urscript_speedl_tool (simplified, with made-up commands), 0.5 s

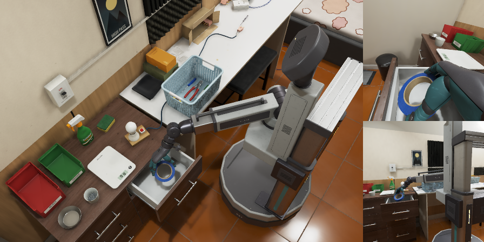R -173 1565 772, 16 91 -39, -92 1 -38, 93, tips 16 -16 120, 21 104 119, 4 103 123, -12 99 119, -28 96 101. Camera 2332, -4 82 57, 100 5 0

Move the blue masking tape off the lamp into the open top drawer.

speedl(in_tool([-0.069, 0.003, 0.142, 0.00, 0.00, 0.00]), a=5)
rq_move(10)
set_thumb([-0.003, 0.000, -0.001])
set_index([0.000, 0.000, 0.000])
set_middle([0.000, 0.000, 0.000])
set_ring([0.001, -0.002, 0.001])
set_little([0.000, 0.000, 0.000])
